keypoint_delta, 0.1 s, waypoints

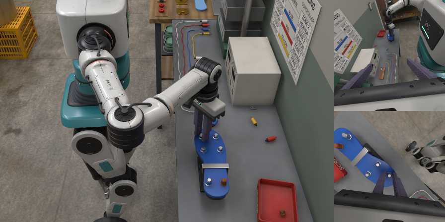R 114 862 805, 0 100 0, -62 0 78, 25. L 24 594 1314, 24 66 -72, -97 11 -22, 128. Base. Camera 956, 0 69 73, 100 0 0

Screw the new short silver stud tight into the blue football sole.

R500500500484499519515499481 L500500499 B501500500
